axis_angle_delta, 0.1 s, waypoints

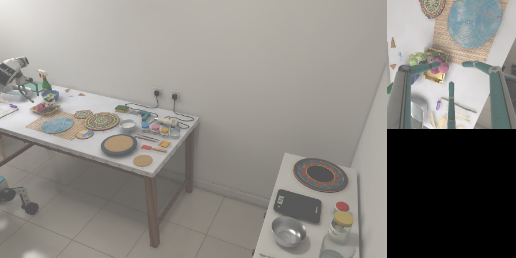R 469 -217 140, 29 -1 -96, -91 30 -28, 65, tips 0 -39 199, 33 19 199, -34 19 199. Base. Camera -948 -2111 1160, 78 34 -52, 41 -91 1

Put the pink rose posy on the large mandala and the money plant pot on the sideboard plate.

position: 2.9 3.4 -2.6; rotation: -0.09 -0.20 0.98 11.8; gripper: 6.5; thumb: 0.0 0.0 0.0; index: 0.0 0.0 0.0; middle: 0.0 0.0 0.0
